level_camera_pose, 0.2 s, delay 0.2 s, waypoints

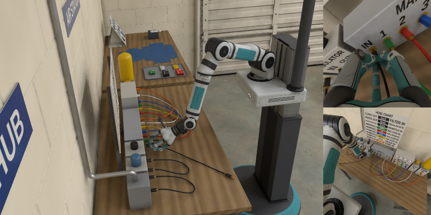R -113 1058 1463, -86 52 -4, 51 85 12, 6, tips 0 -10 140, 10 -4 143, 9 7 142, -9 8 142, -11 -4 143. Base. Camera 1118, -3 49 87, 100 5 0
R472764616414552496551585512006t500500500i500500500m500500500r500500500l500500500 B500500500

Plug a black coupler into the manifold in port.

R467763615415552496551585512015t500516489i471511473m479477473r521477474l529511474
